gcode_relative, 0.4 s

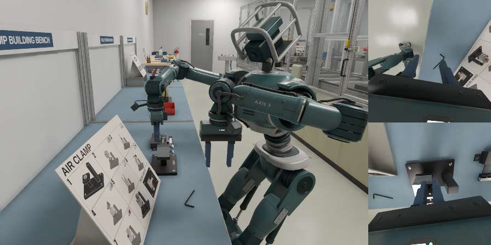R 500 -16 130, -2 0 -100, -8 -100 0, 14. L 382 358 180, 1 0 -100, 98 -21 1, 50. Base. Camera 661 1001 517, -25 -92 -30, -97 26 0

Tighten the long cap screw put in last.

T1 G91 G1 X-0.1 Y1.2 Z0.0 A0.0 B0.0 C5.9 S13.7
